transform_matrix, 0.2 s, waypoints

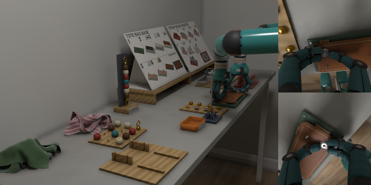R 385 -180 26, -1 0 -100, -91 -41 1, 15, tips 0 -18 130, 12 14 131, -12 14 131. L 457 -46 25, 0 0 -100, -36 -93 0, 15, tips 0 19 130, 12 -14 131, -12 -14 131. Base. Camera 273 1489 484, 34 -90 -27, -94 -35 -3
right matrix: 0.410 -0.912 -0.007 0.385 -0.912 -0.410 0.003 -0.180 -0.005 0.005 -1.000 0.026; gripper: 0.015; thumb: 0.000 -0.018 0.130; index: 0.012 0.014 0.131; middle: -0.012 0.014 0.131
left matrix: 0.934 -0.358 -0.004 0.457 -0.358 -0.934 0.000 -0.046 -0.004 0.001 -1.000 0.025; gripper: 0.015; thumb: 0.000 0.019 0.130; index: 0.012 -0.014 0.131; middle: -0.012 -0.014 0.131
base: 0.000 0.000 0.000

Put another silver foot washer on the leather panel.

right matrix: 0.410 -0.912 -0.007 0.385 -0.912 -0.410 0.002 -0.180 -0.005 0.005 -1.000 0.027; gripper: 0.016; thumb: 0.000 -0.019 0.130; index: 0.012 0.015 0.131; middle: -0.012 0.015 0.131
left matrix: 0.934 -0.357 -0.003 0.457 -0.357 -0.934 0.001 -0.046 -0.003 0.000 -1.000 0.027; gripper: 0.021; thumb: 0.000 0.022 0.130; index: 0.012 -0.017 0.131; middle: -0.012 -0.017 0.131
